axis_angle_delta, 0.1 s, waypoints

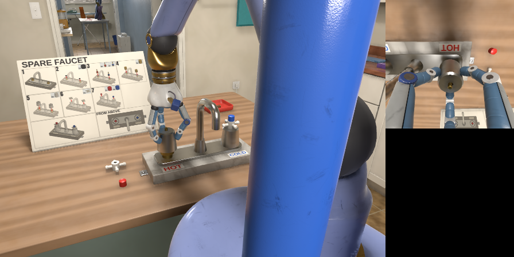R 515 64 949, 0 0 -100, 51 86 0, 45, tips 0 -29 146, 27 16 146, -27 16 146. Base. Camera -179 263 1290, 85 -34 -41, -37 -93 -1

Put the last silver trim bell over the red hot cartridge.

position: 0.0 0.0 -1.5; rotation: -0.34 -0.20 -0.92 0.3; gripper: 3.0; thumb: 0.0 0.8 -0.2; index: -1.1 -0.5 -0.4; middle: 1.1 -0.5 -0.4
base: 0.0 0.0 0.0
